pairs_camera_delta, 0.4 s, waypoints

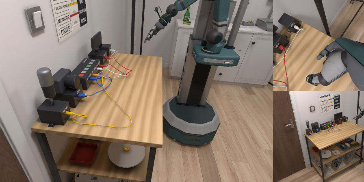R 70 -349 1176, -57 78 -25, -25 13 96, 32, tips 15 15 125, 15 79 125, 6 44 74. Base. Camera 525, 5 -83 -55

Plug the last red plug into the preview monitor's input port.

done
